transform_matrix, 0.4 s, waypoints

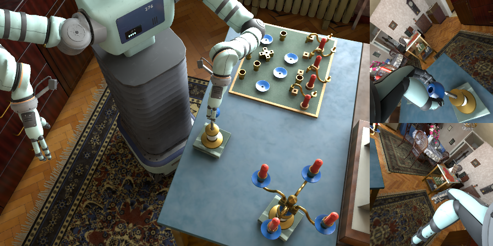R 366 -470 392, 0 0 -100, 91 -42 0, 81, tips 13 -10 103, 18 89 104, 3 90 105. L 482 25 219, -1 1 -100, -67 74 1, 36, tips 12 -14 104, 20 -63 105, 5 -63 105. Base. Camera 986 -367 1258, -44 24 -87, 57 82 -6
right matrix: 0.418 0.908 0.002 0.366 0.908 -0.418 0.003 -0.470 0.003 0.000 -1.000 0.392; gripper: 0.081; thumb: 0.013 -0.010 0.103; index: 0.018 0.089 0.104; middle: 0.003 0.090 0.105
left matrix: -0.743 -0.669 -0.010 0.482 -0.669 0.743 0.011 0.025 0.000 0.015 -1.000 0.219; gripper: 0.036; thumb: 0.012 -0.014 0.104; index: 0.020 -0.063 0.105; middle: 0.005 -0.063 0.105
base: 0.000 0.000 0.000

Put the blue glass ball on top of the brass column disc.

right matrix: 0.418 0.909 0.003 0.365 0.909 -0.418 0.002 -0.469 0.003 0.002 -1.000 0.392
left matrix: -0.743 -0.669 -0.008 0.482 -0.669 0.743 0.005 0.019 0.003 0.009 -1.000 0.217; gripper: 0.022; thumb: 0.012 -0.025 0.102; index: 0.019 -0.057 0.105; middle: 0.005 -0.057 0.104
